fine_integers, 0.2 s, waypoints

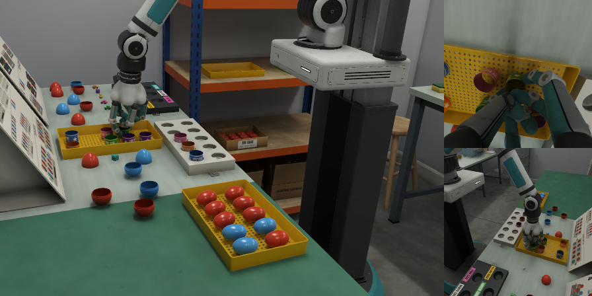R 635 -49 30, 9 -8 -99, -74 66 -12, 20, tips 0 29 98, 24 -7 148, 5 -12 115, -6 -11 115, -23 -6 148. Camera 815 1249 527, -32 -86 -39, -94 33 5
63480,-4887,2954,-12570,28228,-1665,2019,0,2892,9818,2375,-672,14767,535,-1173,11469,-575,-1108,11536,-2295,-618,14806

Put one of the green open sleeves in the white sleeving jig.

63464,-4829,3727,-12540,28215,-1687,2232,0,2798,10022,683,-598,13978,-774,-1287,10160,751,-1307,10300,-1020,-542,14234
